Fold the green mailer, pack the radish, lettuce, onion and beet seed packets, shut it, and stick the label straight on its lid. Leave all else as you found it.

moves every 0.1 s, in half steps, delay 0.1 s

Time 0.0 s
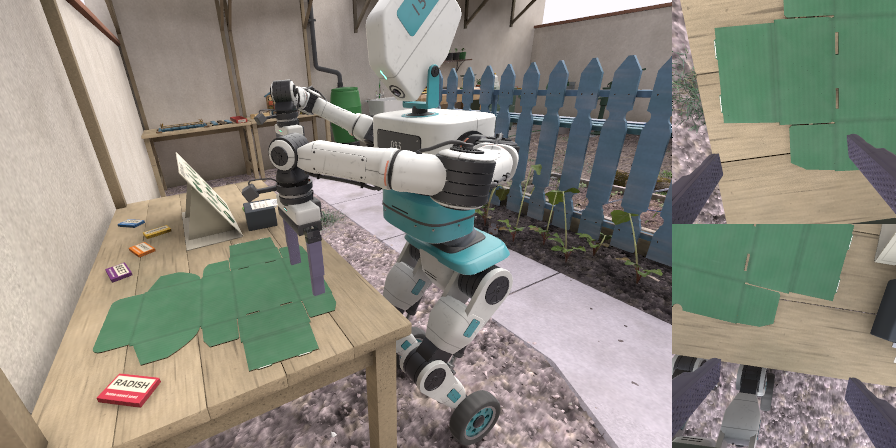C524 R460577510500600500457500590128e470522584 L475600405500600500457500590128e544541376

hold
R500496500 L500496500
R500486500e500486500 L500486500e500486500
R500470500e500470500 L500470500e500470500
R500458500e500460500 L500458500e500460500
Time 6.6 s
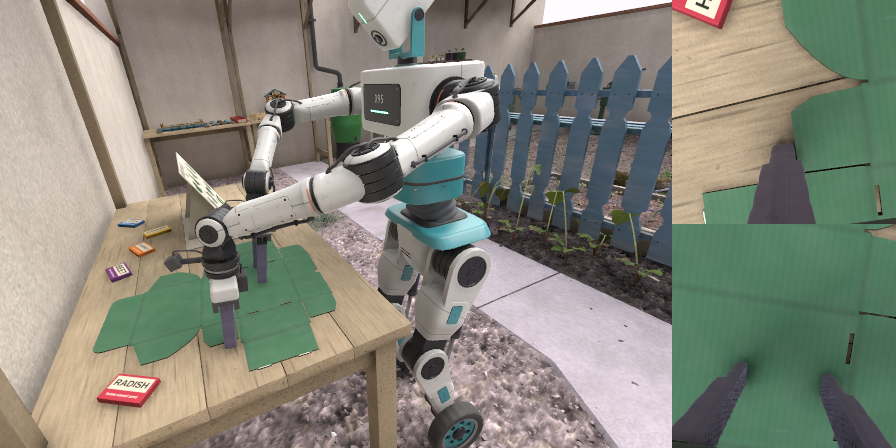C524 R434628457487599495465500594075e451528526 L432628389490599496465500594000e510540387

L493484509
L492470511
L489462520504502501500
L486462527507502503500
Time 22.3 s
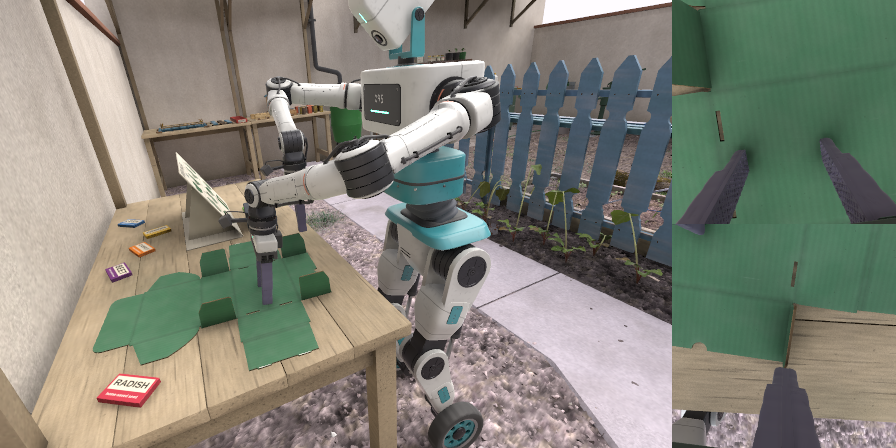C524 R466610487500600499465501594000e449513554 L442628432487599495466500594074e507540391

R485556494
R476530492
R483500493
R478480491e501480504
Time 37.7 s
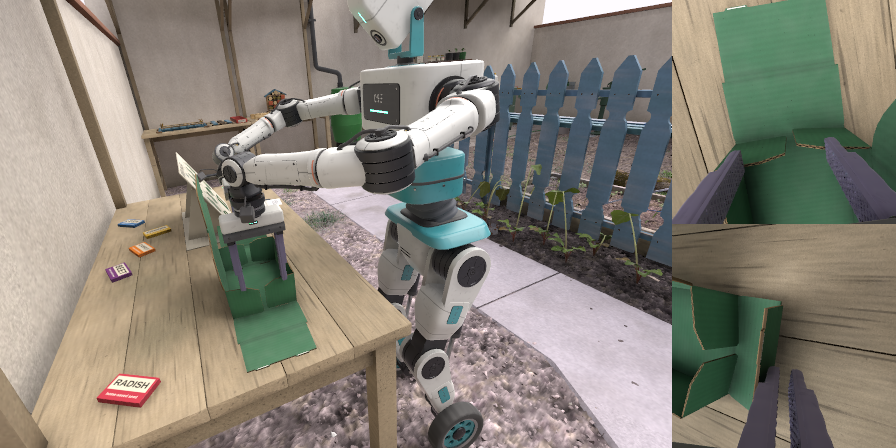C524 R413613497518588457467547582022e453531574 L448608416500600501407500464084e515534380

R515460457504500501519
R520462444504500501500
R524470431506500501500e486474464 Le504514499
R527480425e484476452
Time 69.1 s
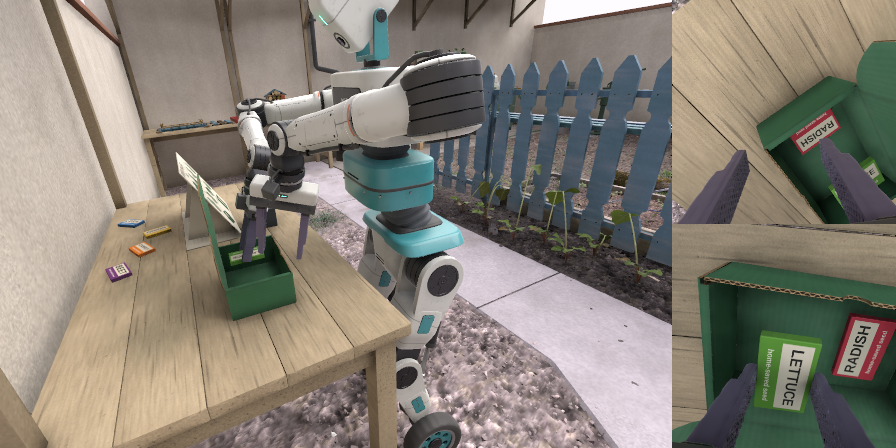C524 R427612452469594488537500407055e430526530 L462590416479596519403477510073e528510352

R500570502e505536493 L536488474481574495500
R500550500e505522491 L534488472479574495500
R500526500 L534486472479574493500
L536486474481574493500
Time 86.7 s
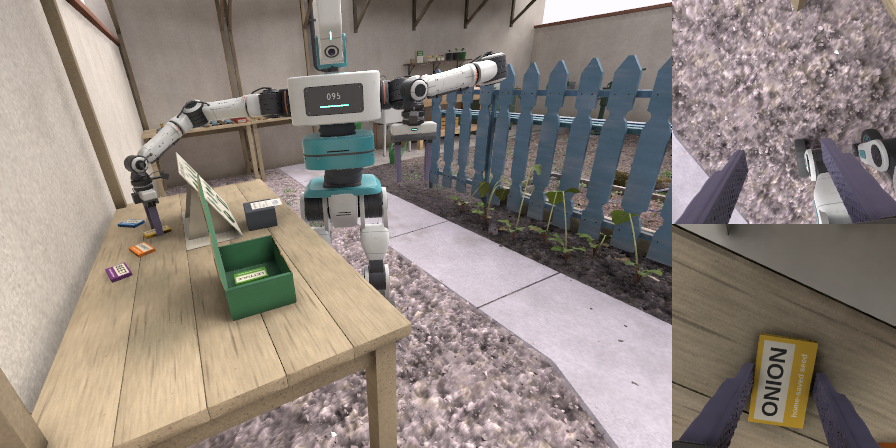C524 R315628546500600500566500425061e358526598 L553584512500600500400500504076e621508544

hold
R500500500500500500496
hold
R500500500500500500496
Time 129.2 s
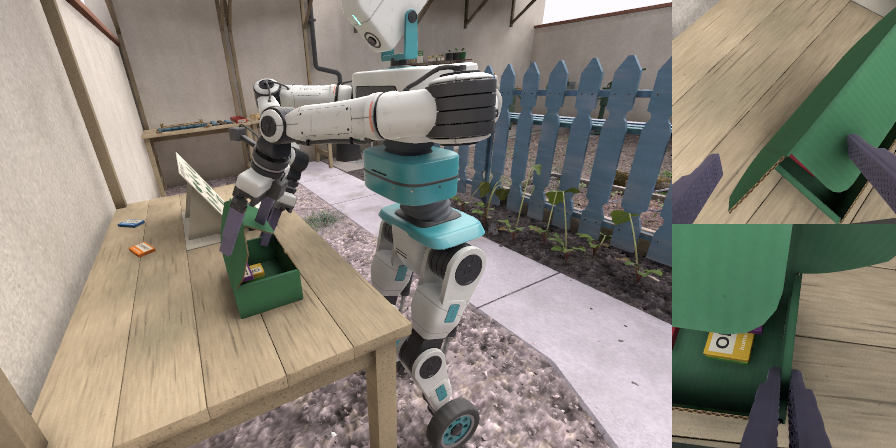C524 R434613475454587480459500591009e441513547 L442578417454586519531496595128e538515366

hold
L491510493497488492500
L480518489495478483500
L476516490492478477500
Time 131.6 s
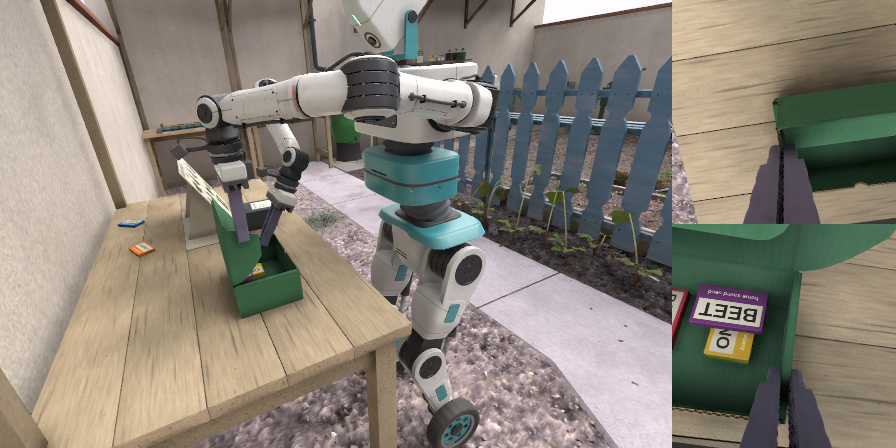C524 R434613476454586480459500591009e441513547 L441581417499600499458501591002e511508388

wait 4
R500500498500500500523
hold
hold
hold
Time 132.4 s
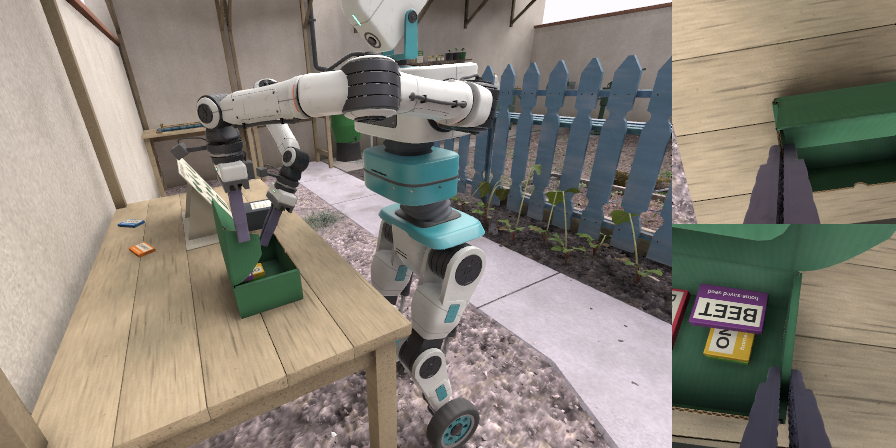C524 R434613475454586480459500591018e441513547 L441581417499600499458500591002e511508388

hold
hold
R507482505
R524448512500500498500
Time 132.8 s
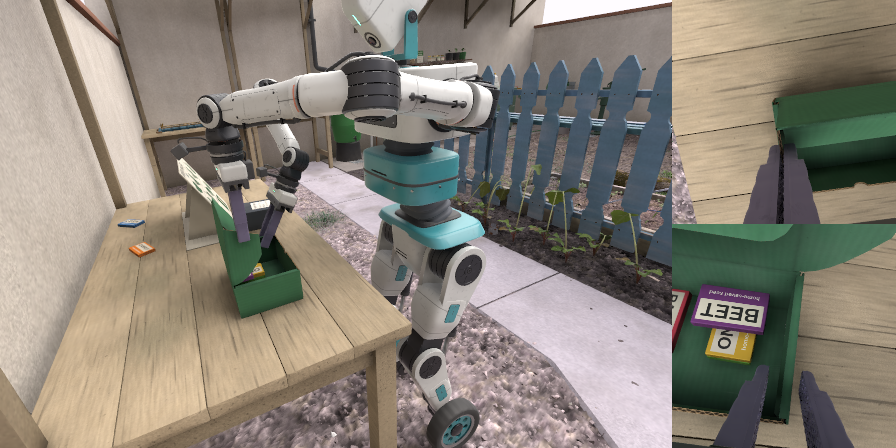C524 R435611476454586480459500591032e441512547 L441581417499600499458500591002e511508388

R527424516505498493521e512436526
R514416512512492484500
R499414506517488477540
R490414502520486471540
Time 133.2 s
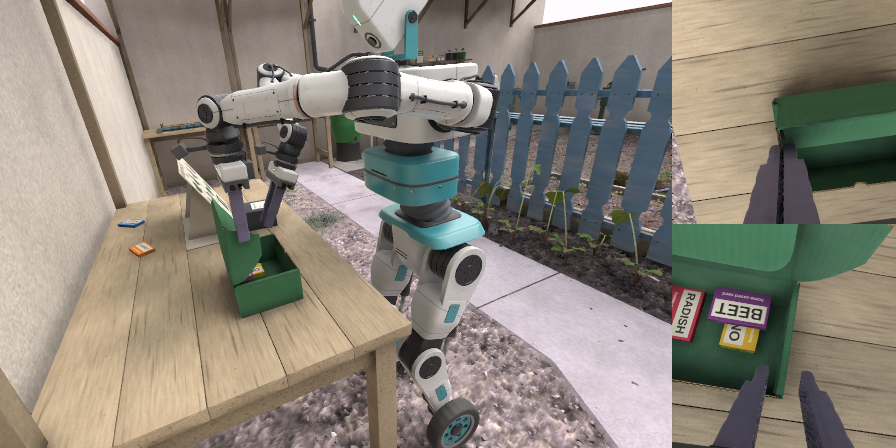C524 R439596478462591483455498589041e444501552 L442581417499600499458500591002e511508388

R483416495519482469540
R476418488519480467530
R469424483519476467530
R461432474519474467500
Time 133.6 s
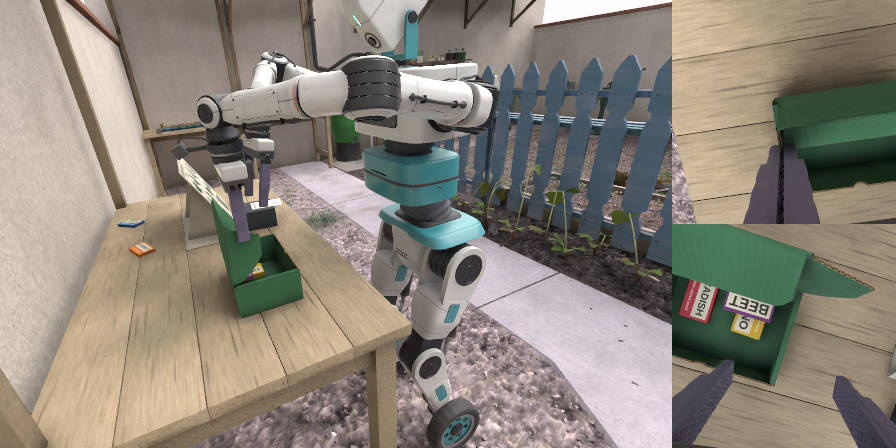C524 R434577477486599493443498582112e447493555 L442581417499600499458500591002e511508388

R448448466509472478506
R431470458494472499500
R420490458482476517500
R418500456474478528500e496508513
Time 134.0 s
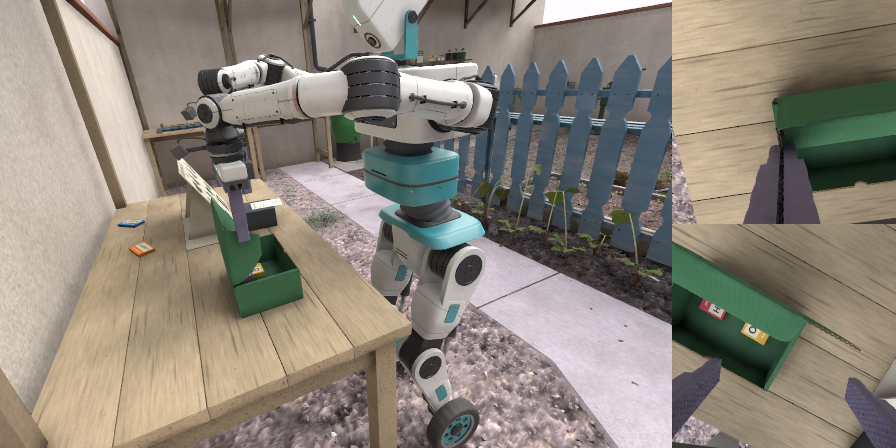C524 R421567469498600494427502568128e446495545 L441580417499600499458500591002e511508388

R436504468478484526500
R469502485488492514500
hold
hold
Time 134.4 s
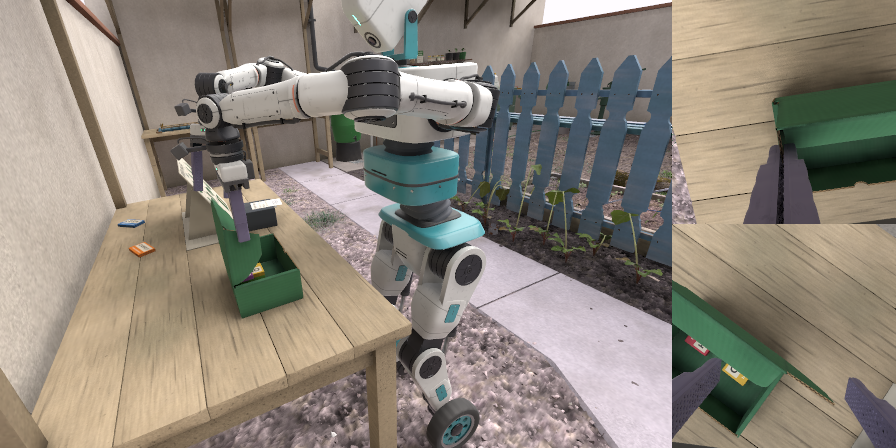C524 R411568463486597481420500560128e445497547 L442581417499600499458500591002e511508388

hold
R500528500
R500556502
R500566502
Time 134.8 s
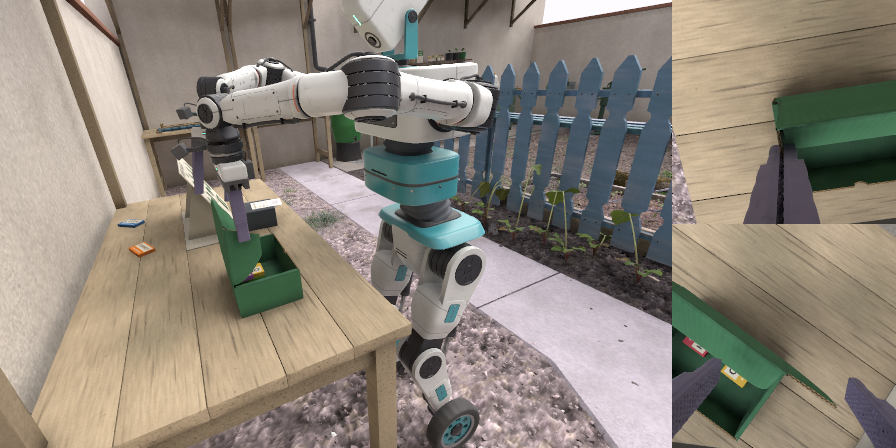C524 R411572463485597481420500561128e445498547 L442581417499600499458500591002e511508388

R500558502500500500472
R505534503504508497500
R509508507505516495460
R514498510507520493460
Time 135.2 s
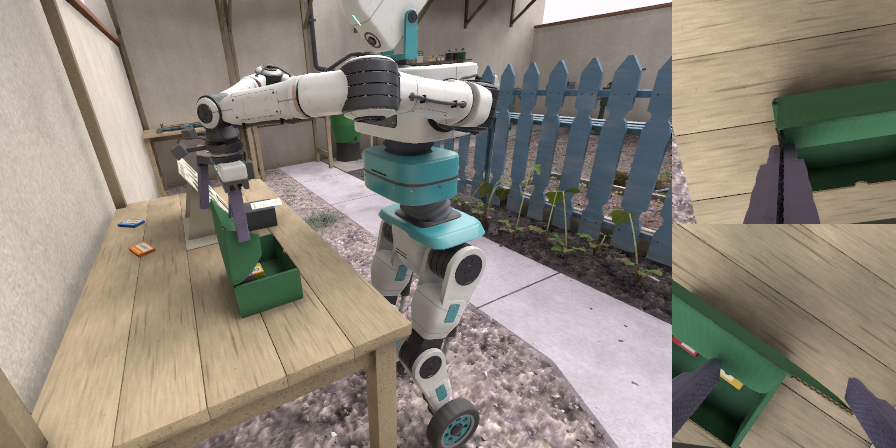C524 R412581464486598483423500564123e443503547 L441581417499600500458500591002e511508388

R516498510509522493460
R515500506509524493463
R513500506509524491460 L502502500502500498500
R511500506507524491460
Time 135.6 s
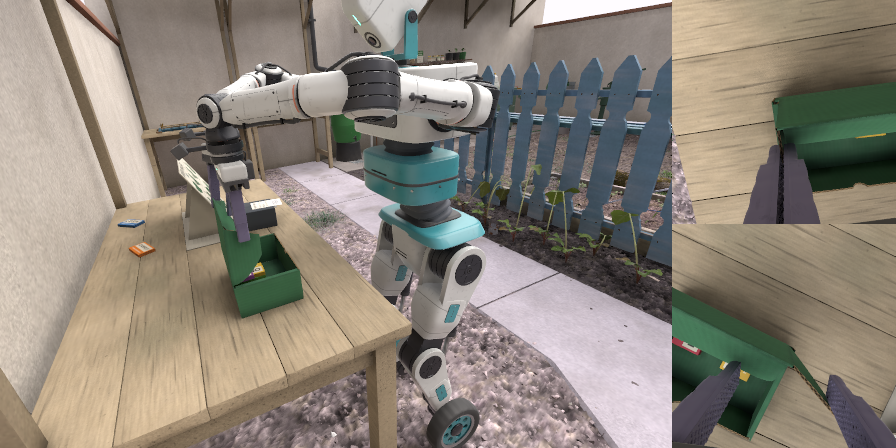C524 R416581466490599492436500577073e444501543 L442581417499600500458500591002e511508388

R512500502507524491460e505490479
R512500498507524491460e504492475
R510500496507522491460
R506500497505520491460
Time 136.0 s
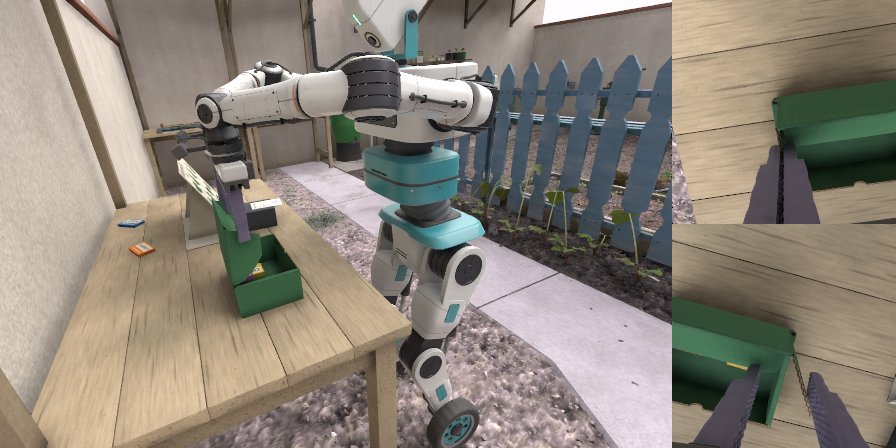C524 R418581467496600497449500586049e444500539 L442581417500600500458500591002e511508388

R504500497503520491460
R503500495501512496478
hold
hold
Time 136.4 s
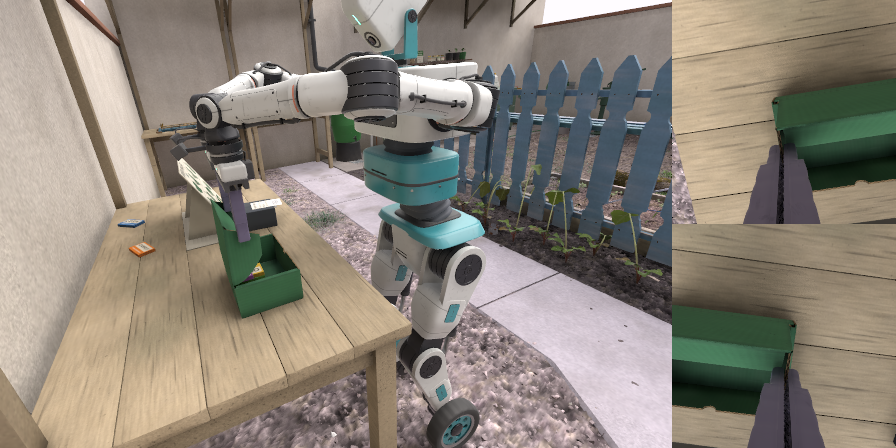C524 R419581466500600500459500591002e444501536 L442580417500600500458500591002e511508388

hold
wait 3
R511508506494500513500 L511512504494500513500
R524518512488500528500 L524520510486500527500
R533522515485500533500 L532524513485500531500
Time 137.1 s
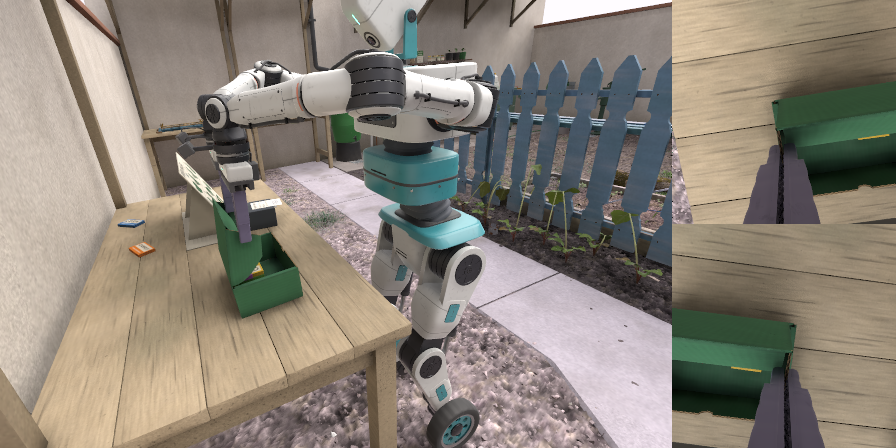C524 R421583468488599495459500591002e445498542 L444582418489599494458501591002e515506383

R528524514487500530500 L528526512487500530500
R526526512486500528500 L526528510487500530500
R527528514486502528500 L526530510487500530500
R524530512486502528500 L524532510486500528500
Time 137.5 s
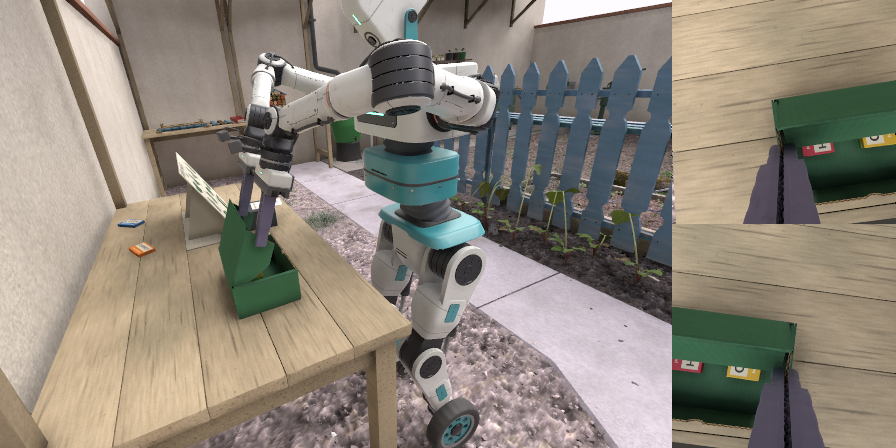C524 R427588470463592483459501591002e446494549 L450587421464592483458501591002e522505378

R522530511487502530500 L522534509484500529500
R520532511487502530500 L519534507485500531500
R517534507487500530500 L517536507487500530500
R513534506487500530500 L515536506487500530500
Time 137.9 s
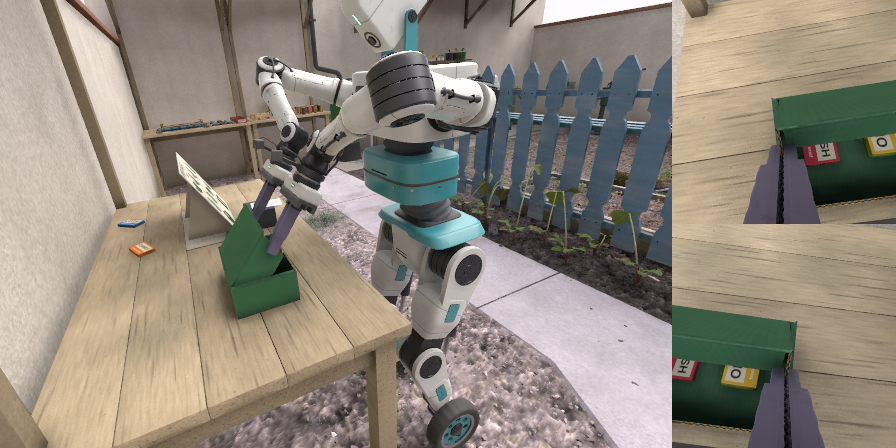C524 R431594472444579475459500591002e445497547 L454593422445579474459501591002e521508378

R513534506484502529500 L513536504487500530500
R511534504486502528500 L511536504486500528500
R509532503486502527500e497560444 L511534504488500526518e449522551
R506522501491500518500e503534455 L507522503493500517500e447484559
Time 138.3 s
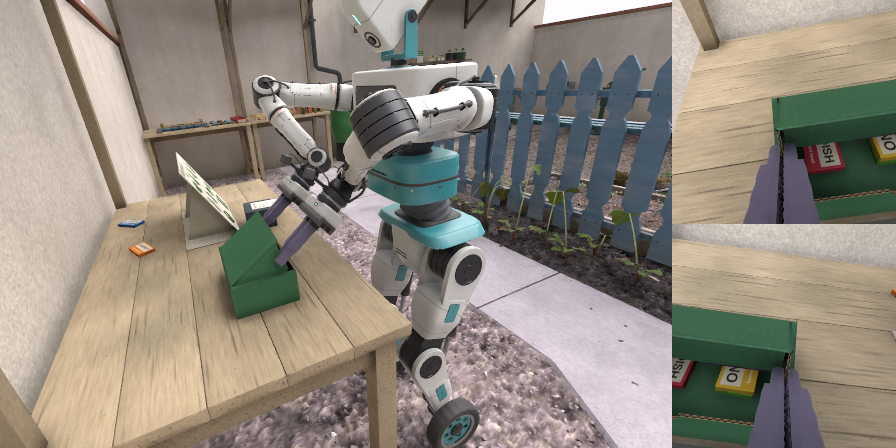C524 R434601474427560467460501591002e442511538 L456601424428560467459501591002e515520381

L502508500497500507500e473480533
L500502500
R500500498500500498500
hold
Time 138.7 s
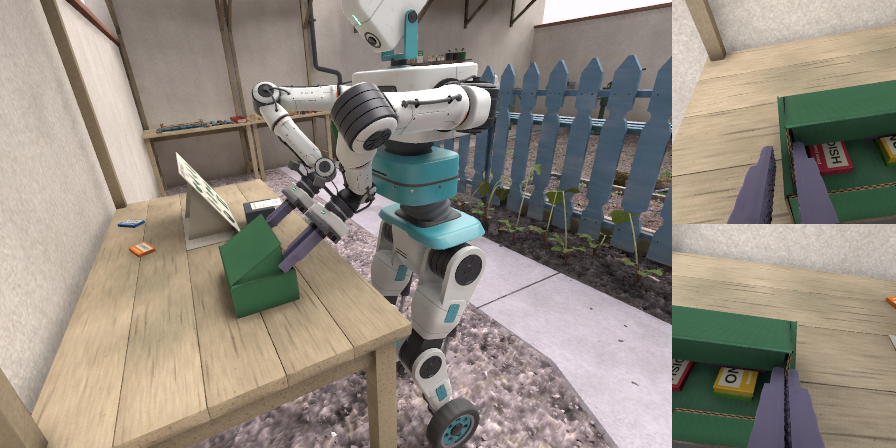C524 R434603474424555466460501591002e442516532 L457603424424555465459501591020e508518389

hold
hold
L524482510505498491500
L546464521509498480500
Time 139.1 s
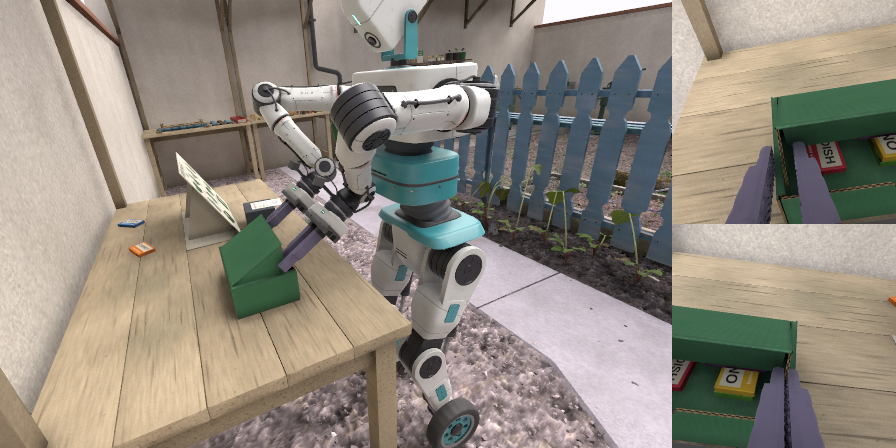C524 R434603474424555466460501591002e442516532 L459601425426558466459501591020e509517388

L543452526512498474500
L529448530515498469500
L512444537516500463500
L492442542518500459500
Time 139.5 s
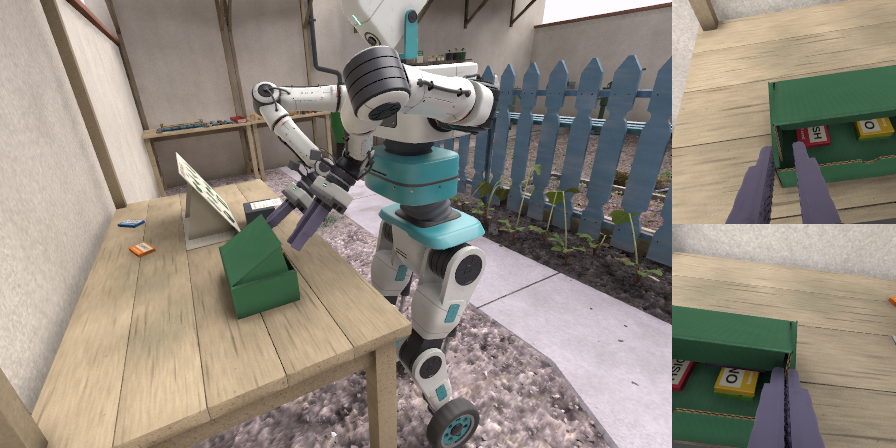C524 R434603474424555465460501591002e442516532 L466592430439574471458500591020e513506385

L463454548520500458500
L440472554520500460500
R500500500 L430482558518500463500
L430488560517500465496
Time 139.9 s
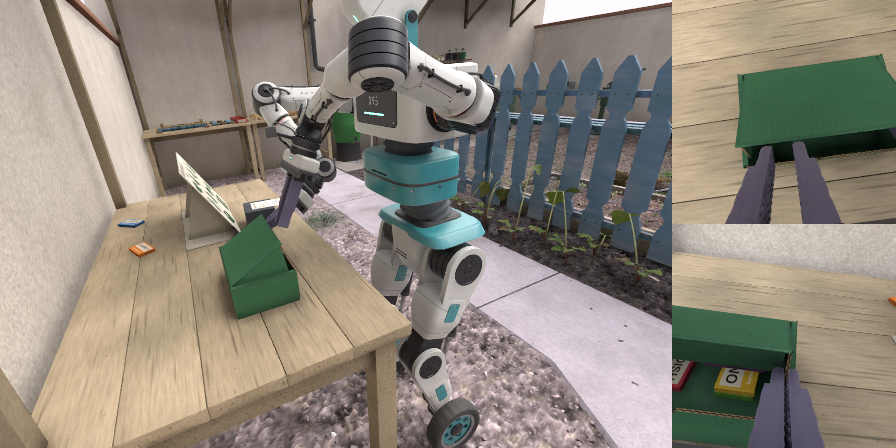C524 R434603474424555466460501591002e442516532 L456583441465592483458501591020e514496388

L431500564514500472500
L431510566513500478491
L431516566511500480500
L437524561507500483500
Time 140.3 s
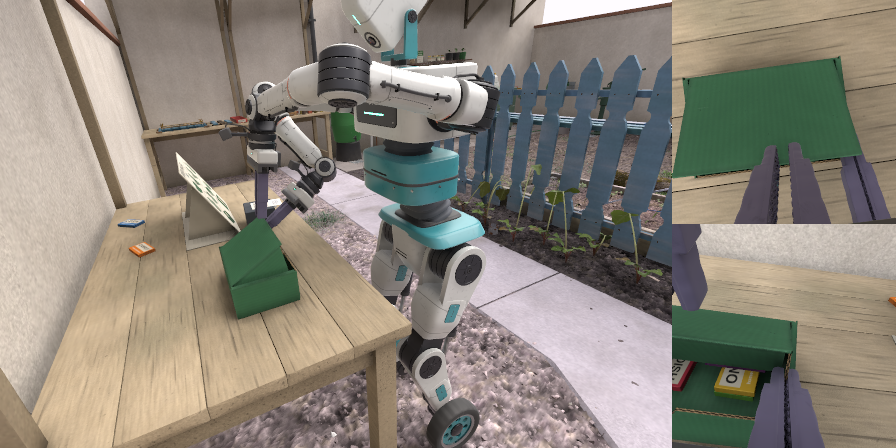C524 R434603474424555466459501591002e442515532 L441583456486599493458500591011e502503403

L454536544504500489500
L474544524503500495500
L487532508
L496512499500500502503
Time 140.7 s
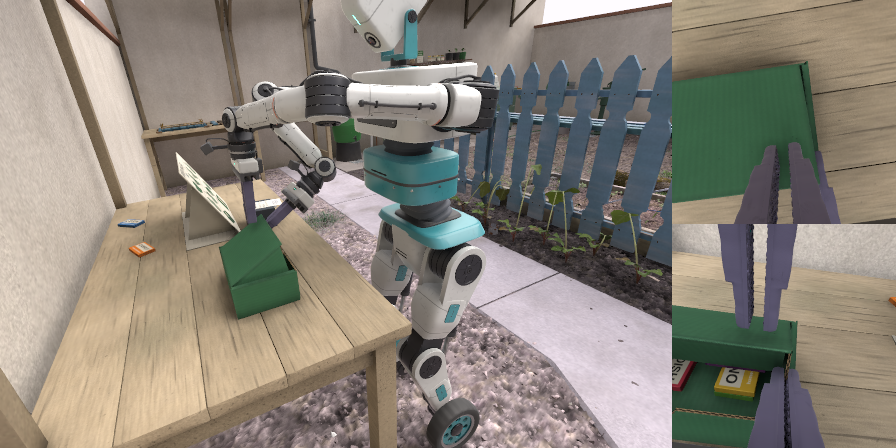C524 R434603474424555465459501591002e442515532 L432591465495600497458500591011e494513419

hold
L500500498
L498500500498500500496
hold
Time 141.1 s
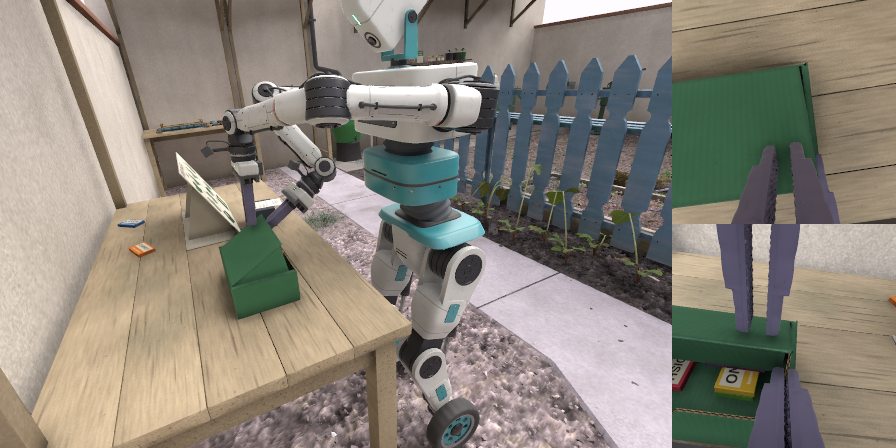C524 R434603474424555466459501591002e442515532 L432591465494600497458500591014e494513419

hold
hold
hold
R500500500500500500508 L502504498
L506510499
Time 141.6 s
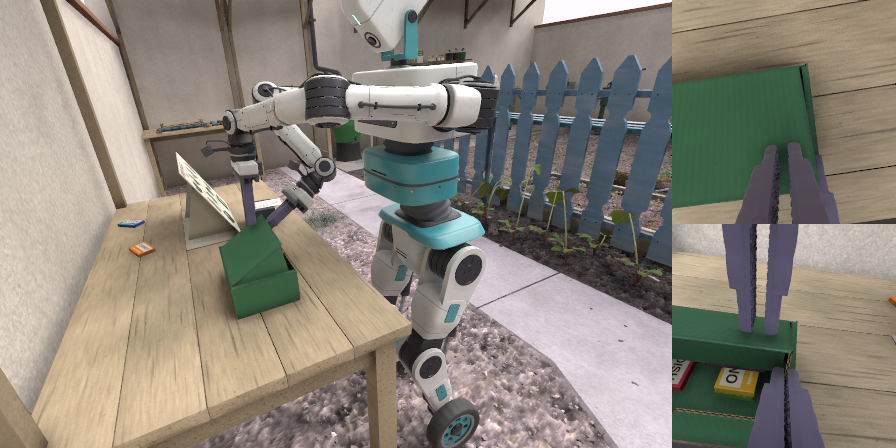C524 R434603474424555466459501591002e442515532 L432591465494600497458501591010e494513419

L506514501
L509518503
L511524502
R498494498498500500515 L511528502
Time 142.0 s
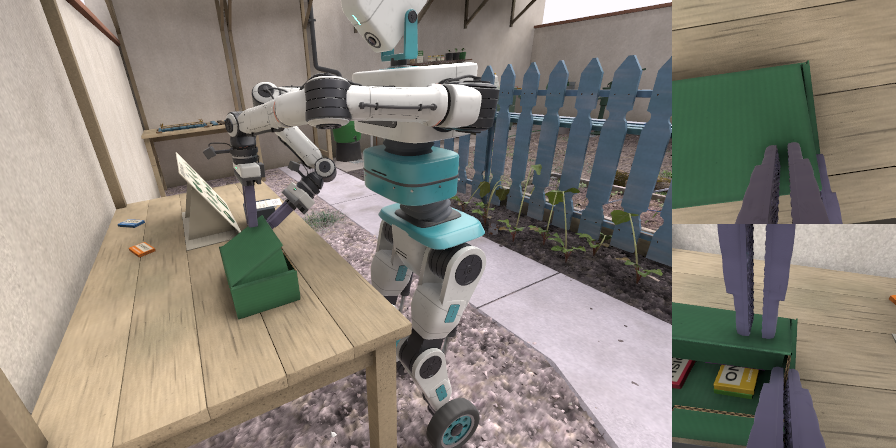C524 R435604474425556466459501591003e442516532 L433593465493600497458500591010e494513418

L509524503
R498498498500500502500
R497498496511500508500
R499496496524500512500
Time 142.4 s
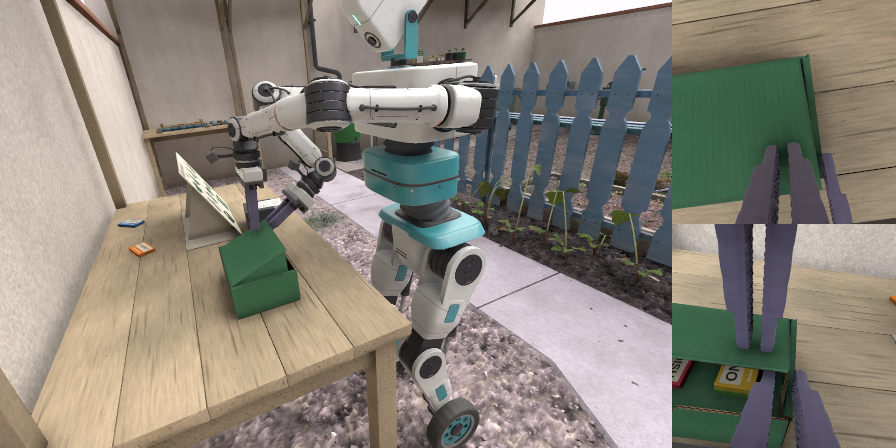C524 R435603474424556466459499591018e442515532 L434595465494600497458500591010e494515418

R499496496531500515500
R499496496533502515500
R499496496533502515500
R503494495529500516500 L502506502
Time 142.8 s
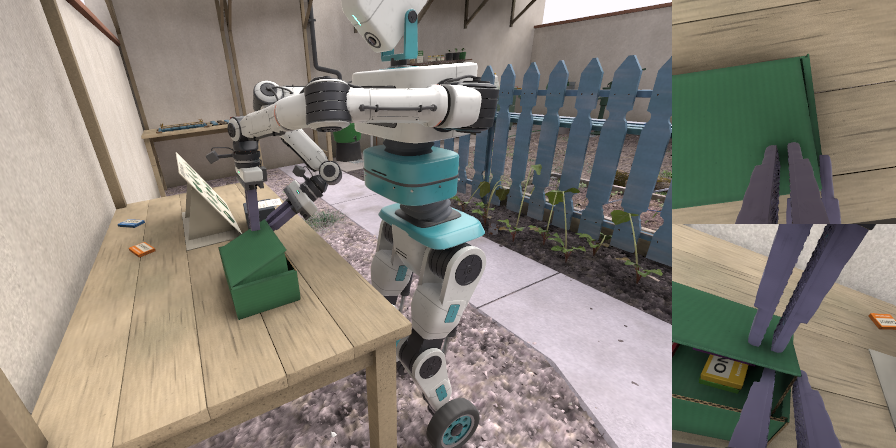C524 R435603473418554482462471588019e447515518 L434595465494600496458501591010e494515418

R525492504516498510500
R547490517
R557484527493500497500
R555480528485500494500e503500495
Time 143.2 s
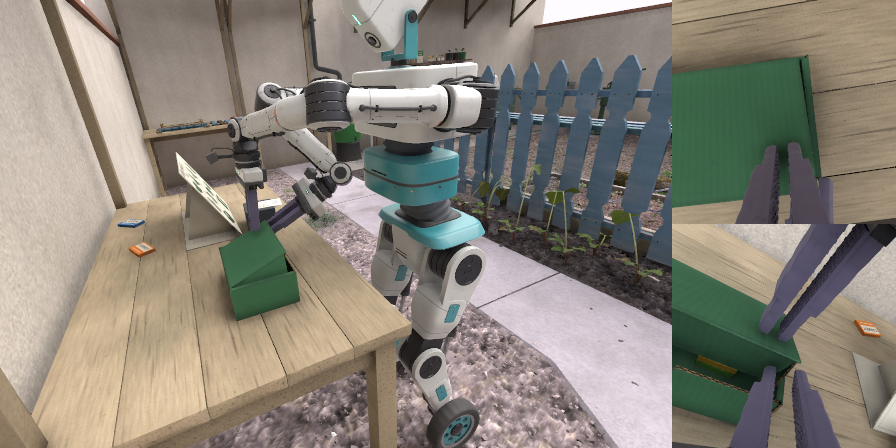C524 R443600476416552484462466586018e449516513 L434596465494600496458501591010e494515418

R535486519489500496500e503496495
Re503498495
R500500502
hold
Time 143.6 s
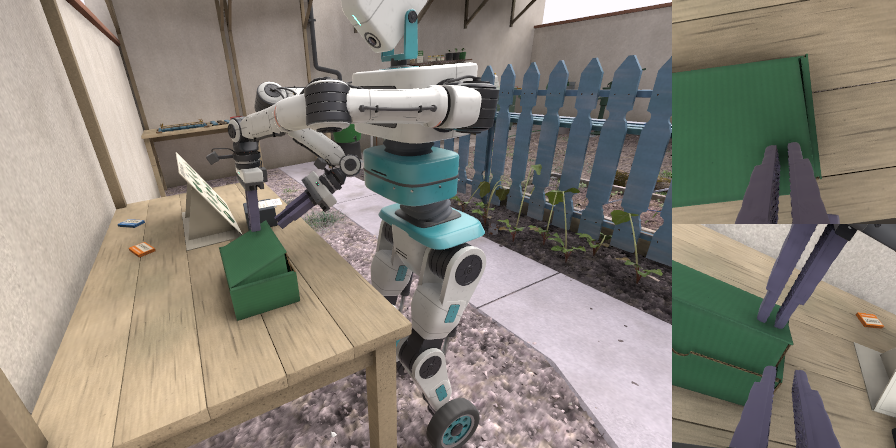C524 R448598479417553481461471587018e449516512 L434596465494600496458501591010e494515418

R499502504500500500514 L500504502
R497506517498502498500 L505520503
R493512532497506496500 L509538505
R491514544497508494500 L509542505
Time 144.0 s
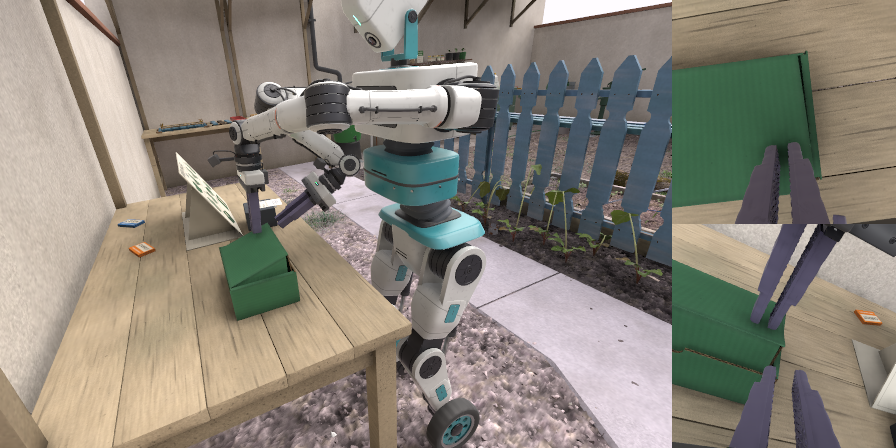C524 R447599481417553482462472588027e449516513 L435599465494600497458501591010e494516418

R489514548495508493500 L509540503
R489514548495508493500 L511536504
R490512542497508494500 L511530504
R496506523497506496500 L504516501
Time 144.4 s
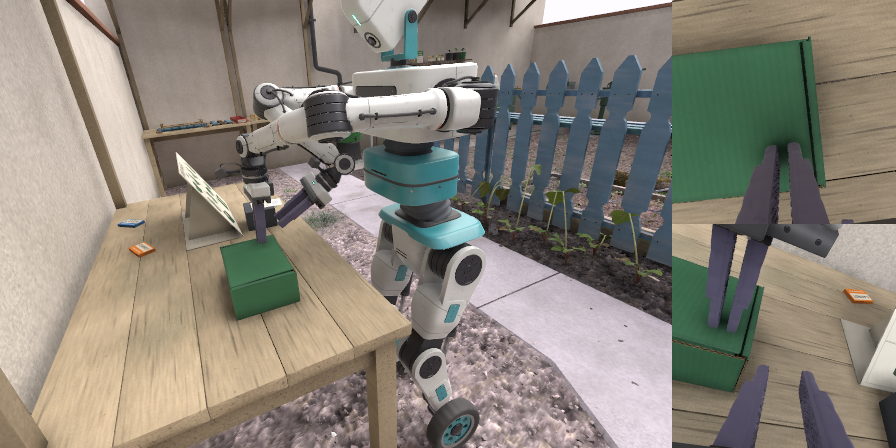C524 R445602492419557485466476591032e445516521 L437607466494600497458500591010e493520418

R499502506 L502506500
hold
hold
R495500505497504496500 L502470488
R492500511494510491500 L503444469502498500503
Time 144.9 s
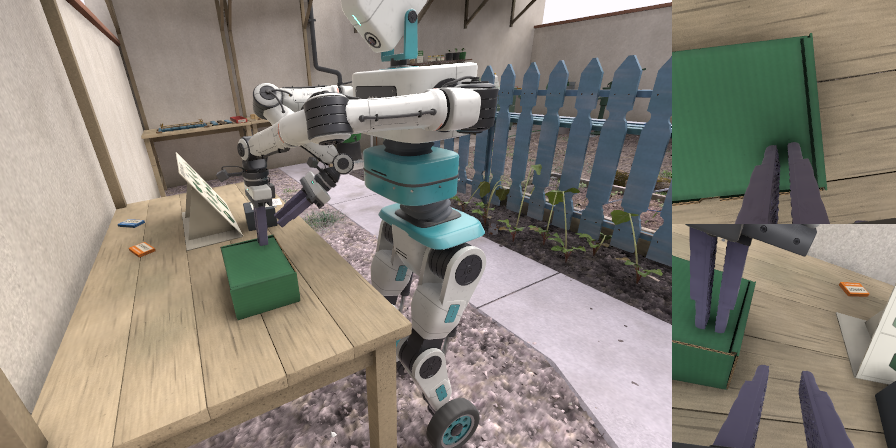C524 R445603493419557486468478592032e445516523 L437608466494600497458500591010e493521418

R489496518490518485500 L506448436502496500500
R485494521485526480500 L510470409502494498504
R484496525478536473500 L510480397501492496500
R483496531473542468500 L510480395499492496500e536482436
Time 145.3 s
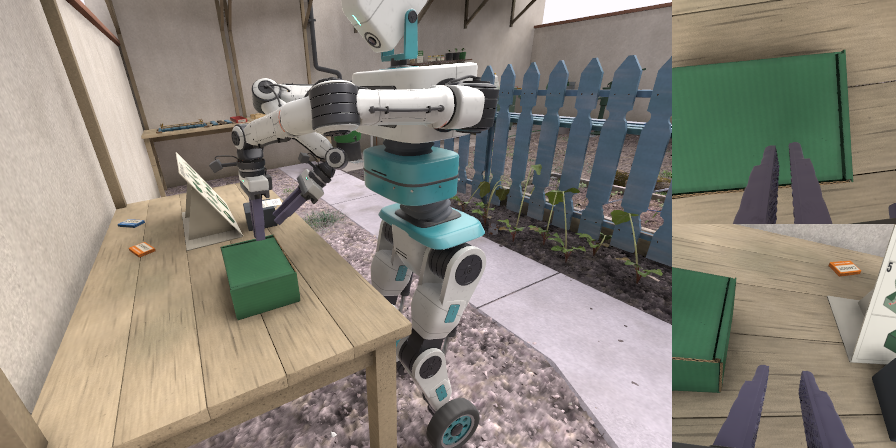C524 R442602497424565491479488597032e442512534 L439598453494600498456499590014e498515406

R485496531466544467500 L512480397500492498500e537484439
R490496526462546467500 L512480397502492498504e538488443
R491496522462548467500 L512480395502492498500
R493496517460548468500 L510482395500492498500
